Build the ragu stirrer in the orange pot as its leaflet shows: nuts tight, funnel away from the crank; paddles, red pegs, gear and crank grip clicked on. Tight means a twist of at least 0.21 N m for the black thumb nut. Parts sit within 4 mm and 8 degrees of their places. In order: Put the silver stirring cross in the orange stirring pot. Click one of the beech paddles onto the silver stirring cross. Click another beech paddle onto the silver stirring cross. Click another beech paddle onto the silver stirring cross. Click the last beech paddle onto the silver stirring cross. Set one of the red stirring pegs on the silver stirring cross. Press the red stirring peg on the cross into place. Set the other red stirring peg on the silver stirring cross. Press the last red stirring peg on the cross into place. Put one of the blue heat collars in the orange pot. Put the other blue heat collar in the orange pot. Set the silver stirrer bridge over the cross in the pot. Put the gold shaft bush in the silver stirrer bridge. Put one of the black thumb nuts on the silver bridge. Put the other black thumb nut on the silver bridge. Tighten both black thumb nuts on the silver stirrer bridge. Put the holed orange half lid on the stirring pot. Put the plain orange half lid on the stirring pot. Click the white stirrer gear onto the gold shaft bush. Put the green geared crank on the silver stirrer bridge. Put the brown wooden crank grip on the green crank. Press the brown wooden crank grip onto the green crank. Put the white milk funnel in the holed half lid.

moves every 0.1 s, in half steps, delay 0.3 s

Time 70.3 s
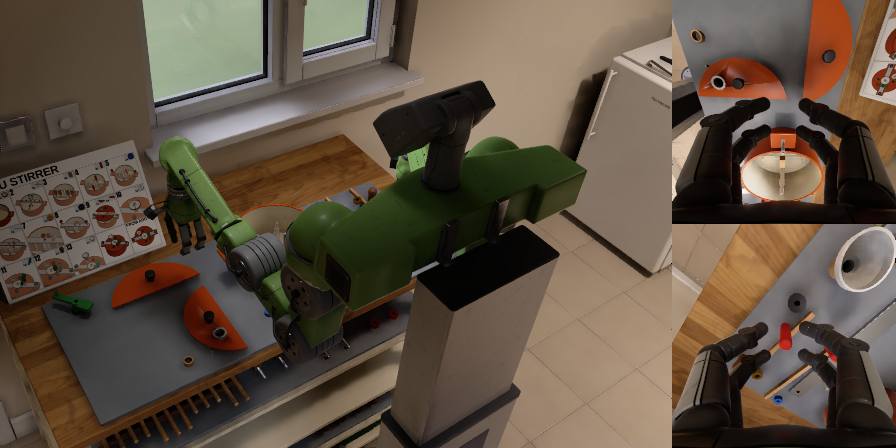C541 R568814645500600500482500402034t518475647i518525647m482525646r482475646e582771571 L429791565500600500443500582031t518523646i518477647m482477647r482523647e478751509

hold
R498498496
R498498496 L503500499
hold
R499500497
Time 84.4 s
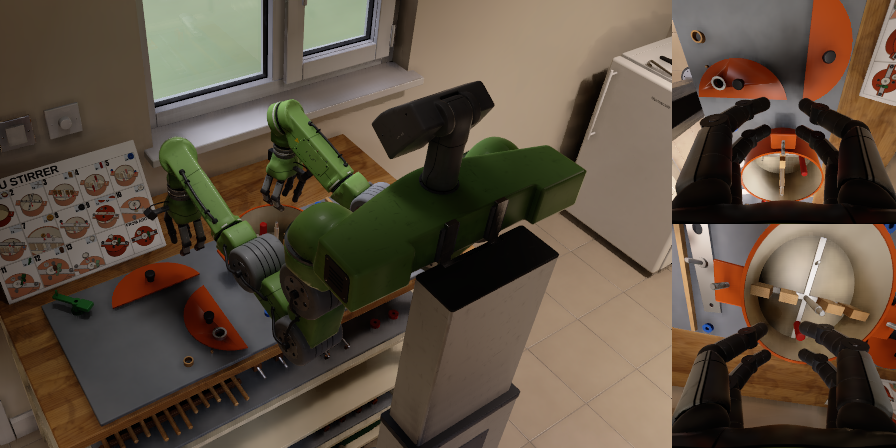C541 R487795616499600501439500420034t518475647i518525647m482525647r482476647e541761569 L429792565500600500443500582031t518523646i518477647m482477647r482523647e478751509

R627514544499414497500
R626526543499414497500
R621542540501416498500e558502494 Le498502503
R612554538501422498500e551516496
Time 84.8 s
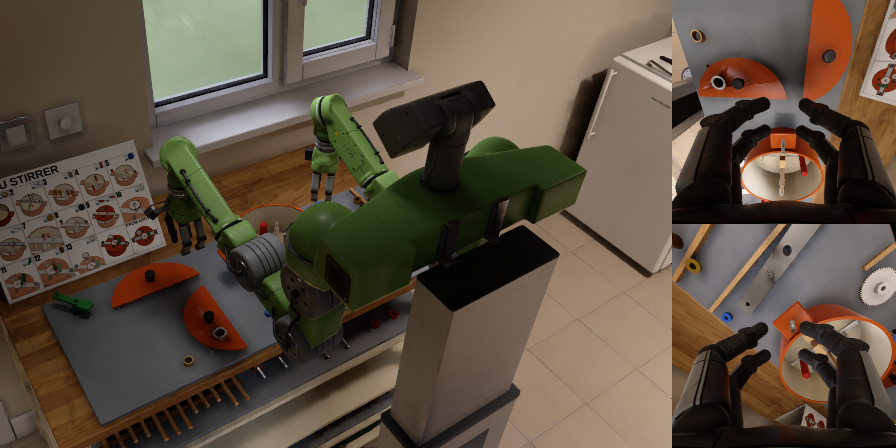C541 R514796626499600500498500400034t518475647i518525647m482525647r482475647e558759568 L429791565499600500443500582031t518523646i518477647m482477647r482523647e478751509

R601554533501432498500e540524501
R586546527501442498500e530530506 Le498500503
R560530519501458498500
R536518511501474498500
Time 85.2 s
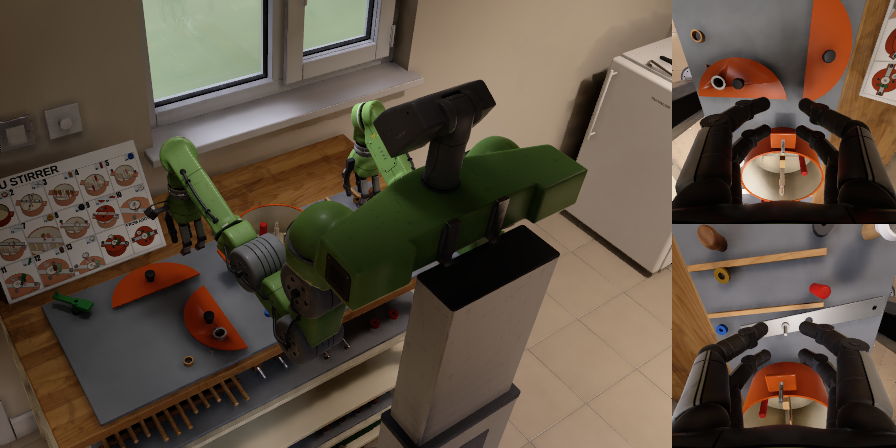C541 R539806635499600500555500417034t518475647i518525647m482525647r482475647e571761567 L429792565499600500443500582031t518523646i518477647m482477647r482523647e478752509

R517506504
R506502499
R501500498500500500500
hold
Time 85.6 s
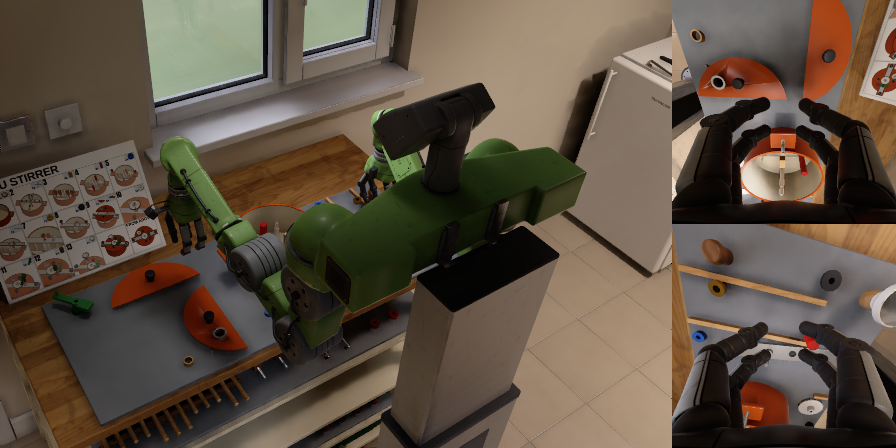C541 R550812639500600500576500435034t518475647i518525647m482525647r482475647e576765568 L429791565499600500443500582031t518523646i518477647m482477647r482523647e478752509

R501498498
hold
hold
R499498497
R498498496
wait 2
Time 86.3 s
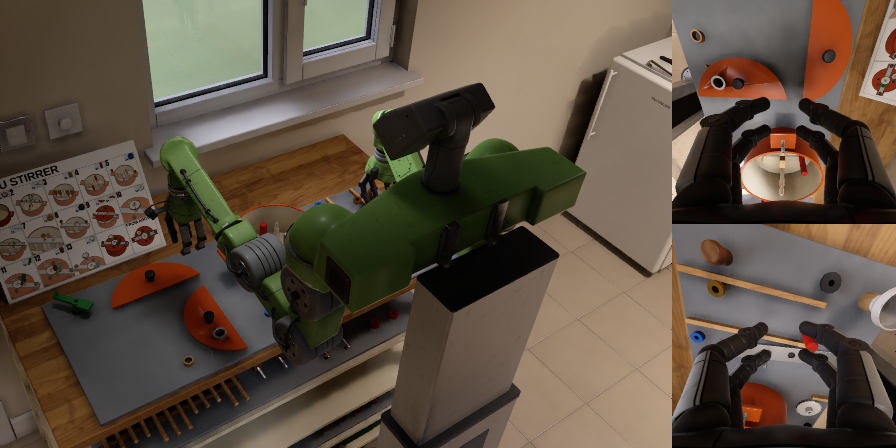C541 R550812639500600500576500435034t518475647i518525647m482525647r482475647e576765568 L429791565499600500443500582031t518523646i518477647m482477647r482523647e478752509

hold
B496500500
B485500499
R503496495 B474500499
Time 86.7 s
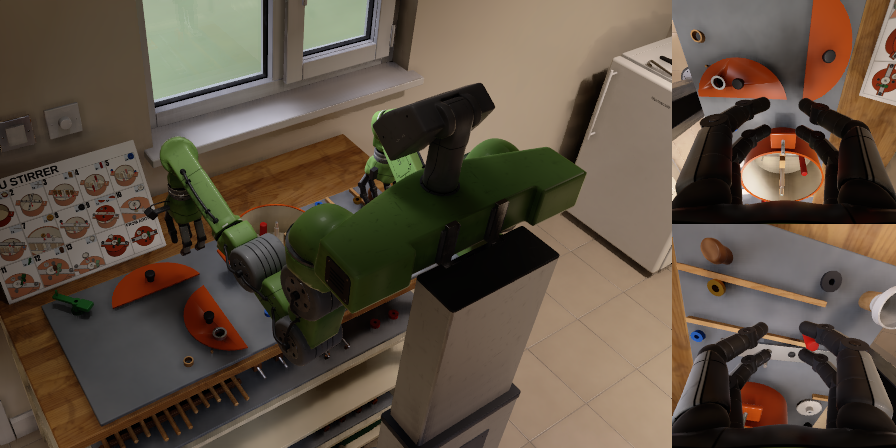C541 R550812639500600500576500435034t518475647i518525647m482525647r482475647e576765567 L429792565499600500443500582031t518523646i518477647m482477647r482523647e478752509

B472499499
B481499499
hold
hold
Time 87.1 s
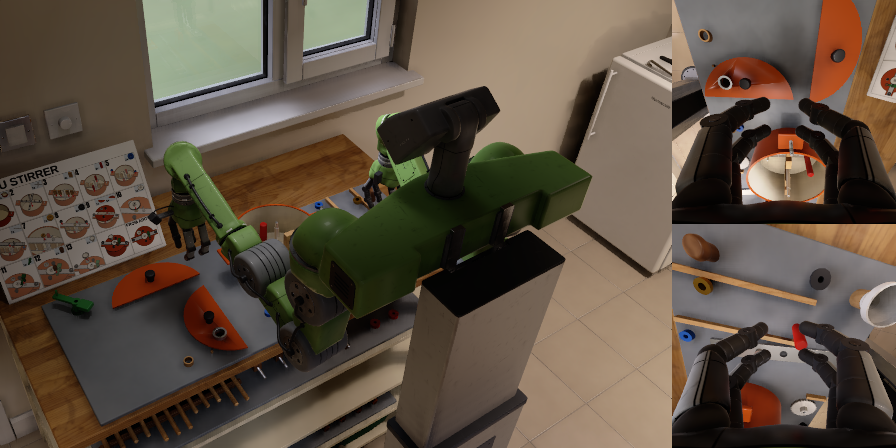C541 R554812633500600500576500435034t518475647i518525647m482525647r482475647e580765562 L433792560500600500443500582031t518523646i518477647m482477647r482523647e482752504

hold
hold
hold
hold
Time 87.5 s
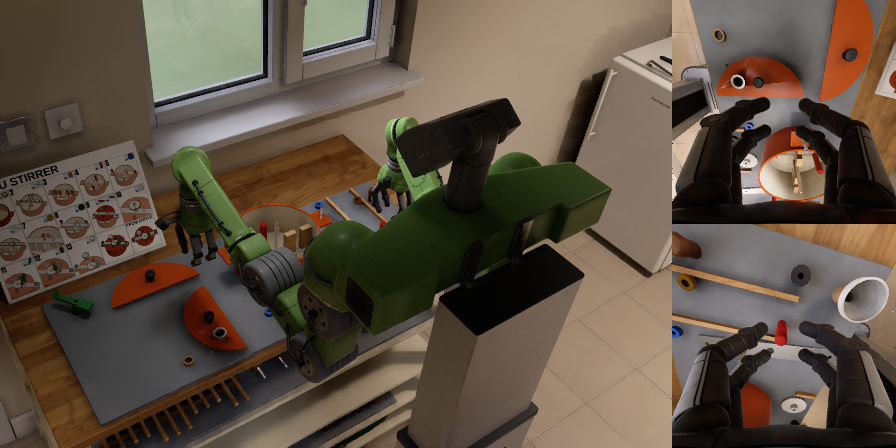C541 R557812630499600500576500435034t518475647i518525647m482525647r482475647e583765559 L436791557499600500443500582031t518523646i518477647m482477647r482523647e484752501

hold
hold
hold
hold
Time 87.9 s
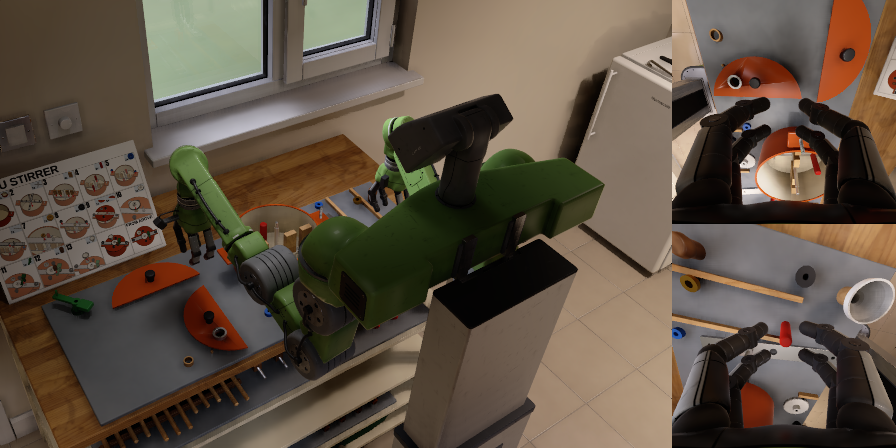C541 R557811630499600500576501435034t518475647i518525647m482525647r482475647e583765559 L436791557499600500443499582031t518523646i518477647m482477647r482523647e484752501

hold
R503496495
hold
hold
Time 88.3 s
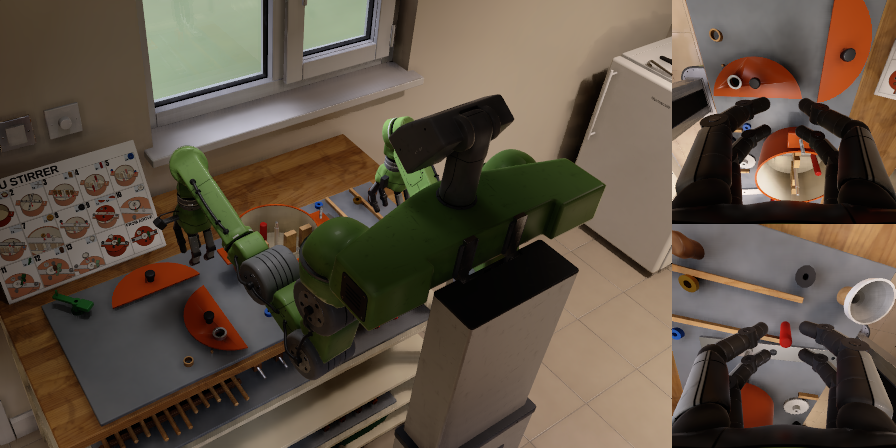C541 R556812631500600500576500435034t518475647i518525647m482525647r482475647e583765559 L436792558499600500443500582031t518523646i518477647m482477647r482523647e484752501

hold
hold
hold
hold
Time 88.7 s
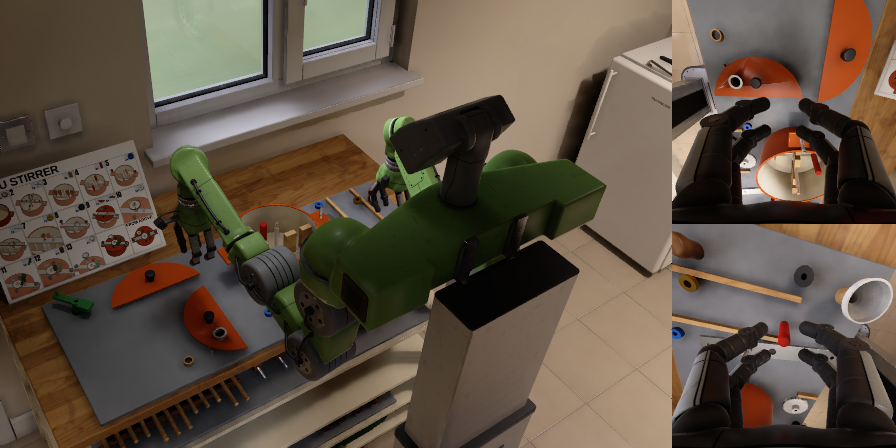C541 R557812630500600500576500435034t518475647i518525647m482525647r482475647e583765559 L436791557499600500443500582031t518523646i518477647m482477647r482523647e484752501

hold
hold
hold
hold
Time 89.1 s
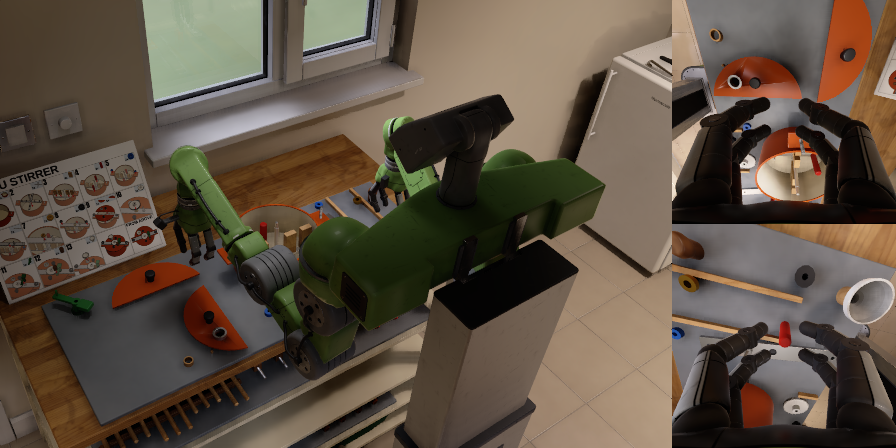C541 R557812630500600500576500435034t518475647i518525647m482525647r482475647e583765559 L436792557499600500443500582031t518523646i518477647m482477647r482523647e484752501

R501510498
R501522496
R501534496
R501542496
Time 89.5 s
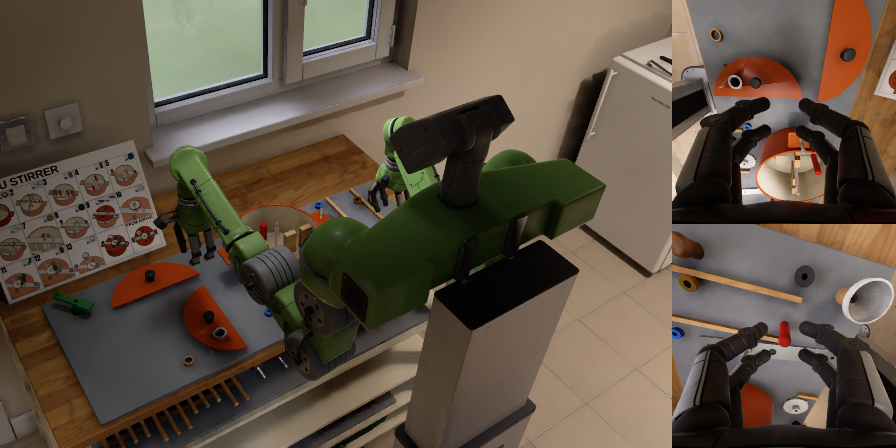C541 R557812630500600500576500435034t518475647i518525647m482525647r482475647e583765559 L436792557499600500443500582031t518523646i518477647m482477647r482523647e484752501

R502538497
R501526498
R501512498
R501502498
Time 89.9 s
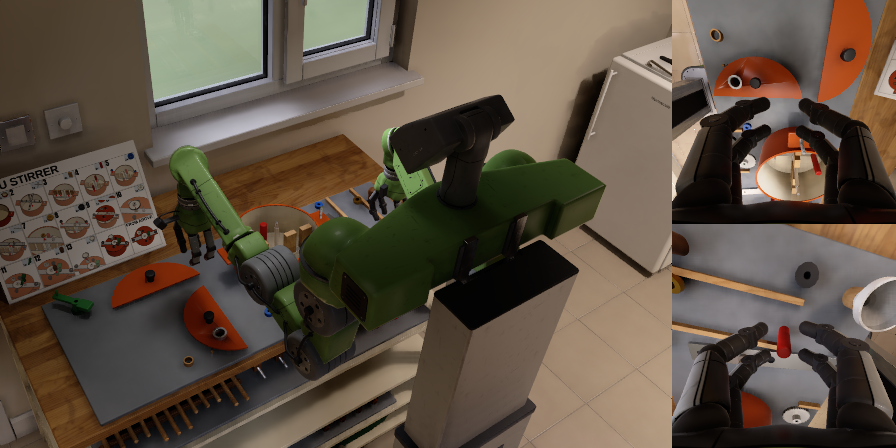C541 R557820630500600500576500435034t518475647i518525647m482525647r482475647e583769558 L436791557499600500443500582031t518523646i518477647m482477647r482523647e484752501

hold
hold
Rm500491501r500509501
hold
Rm500490501r500510501
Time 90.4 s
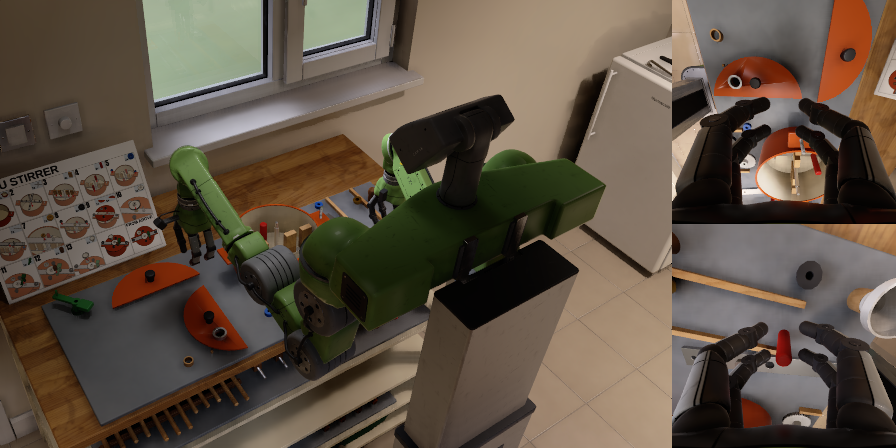C541 R557823630500600500576500435034t518475647i518525647m482525647r482475647e583771558 L436791557499600500443500582031t518523646i518477647m482477647r482523647e484752501

Rm500488499r500511499
Rm500489498r500510498
Rm500486497r500514497
Rm500486496r500515496
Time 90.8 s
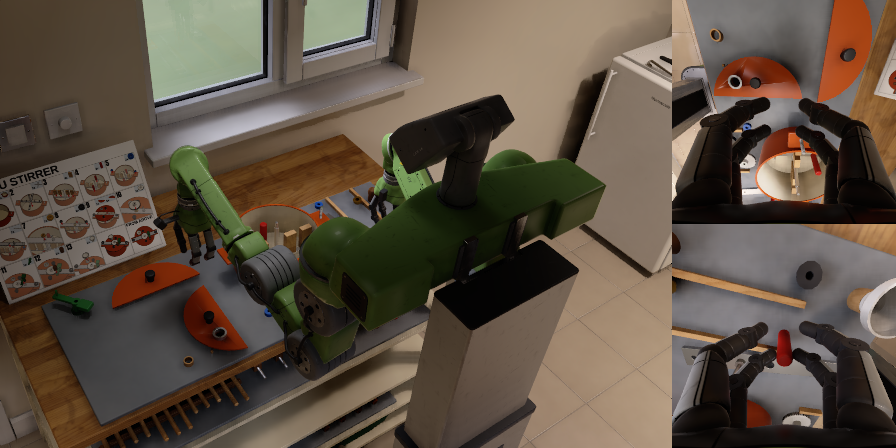C541 R557823630500600500576500435034t518475647i518525647m482517648r482484648e583771558 L436792557499600500443500582031t518523646i518477647m482477647r482523647e484752501

hold
hold
R499484497
R496466495500498500500
R482446488501488498500
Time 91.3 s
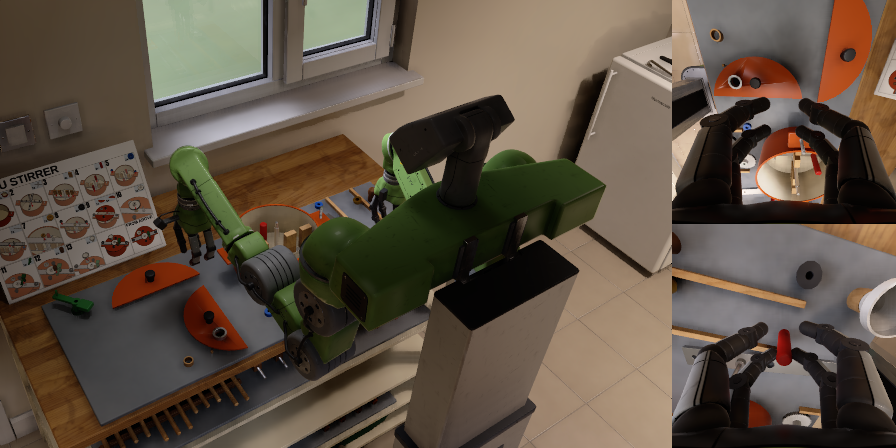C541 R557822630500600500576500435034t518475647i518525647m482515649r482485649e583771558 L436791557499600500443500582031t518523646i518477647m482477647r482523647e484752501

R461438476501476498500
R431436460500462500500e473478494
R409440445498450499500e464484492
R395438440498444499500e457478492
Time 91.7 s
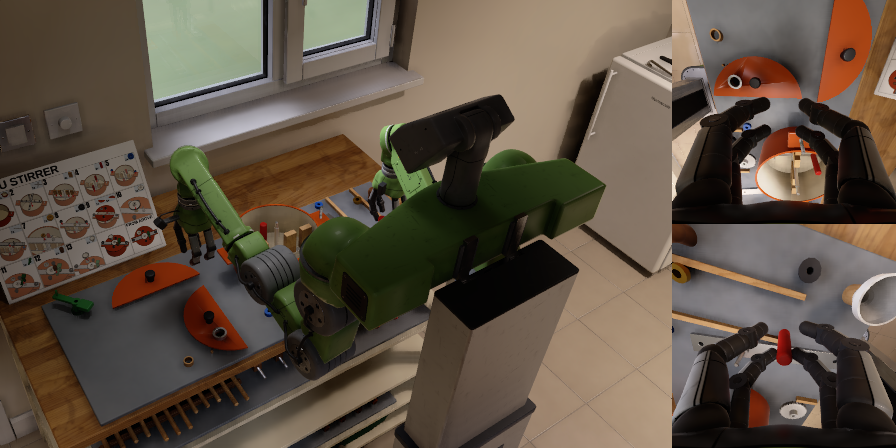C541 R554814628500600500580500440034t518475647i518525647m482515649r482485649e582768557 L436791557499600500443500582031t518523646i518477647m482477647r482523647e484752501

R392438438499442502500e452472496
R392442438499442502500
R395446438500440500500
R392460435499438502500
